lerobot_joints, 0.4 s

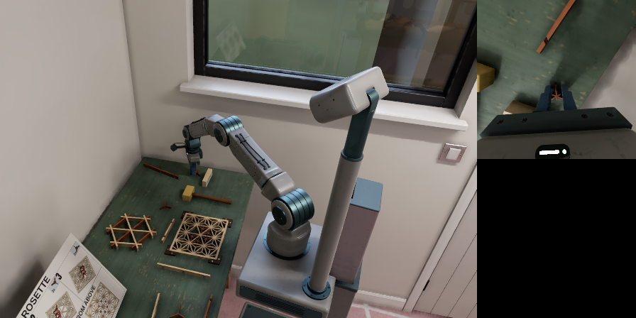R joints 33 68 -5 58 6 54 -75, 613 -382 871, 1 1 -100, 60 -80 0, 20. Torso joints 613. Base. Camera -64 968 2064, 25 -76 -59, -94 -35 5
{"j1.pos": 32.6, "j2.pos": 68.2, "j3.pos": -4.7, "j4.pos": 58.0, "j5.pos": 6.1, "j6.pos": 54.0, "j7.pos": -74.6, "grip.pos": 19, "t1.pos": 613.4, "forward.pos": 0.0, "left.pos": 0.0, "turn_left.pos": 0.0}

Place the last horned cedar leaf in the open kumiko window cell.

{"j1.pos": 32.6, "j2.pos": 68.2, "j3.pos": -4.7, "j4.pos": 58.0, "j5.pos": 6.1, "j6.pos": 54.0, "j7.pos": -74.6, "grip.pos": 0, "t1.pos": 613.4, "forward.pos": 0.0, "left.pos": 0.0, "turn_left.pos": 0.0}
